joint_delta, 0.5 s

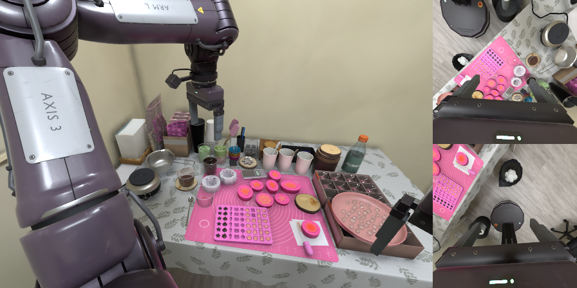R joints 165 7 -126 106 -40 65 -165, 376 7 376, 0 0 -100, 0 -100 0, 110. L joints 1 143 -7 93 -81 53 93, 376 498 376, 0 0 -100, 0 100 0, 110. Torso joints 651. Camera 106 75 634, 50 68 -53, 81 -59 0

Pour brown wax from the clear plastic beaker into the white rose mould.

R496501500506503492504500 L501494501506504493507500 T552
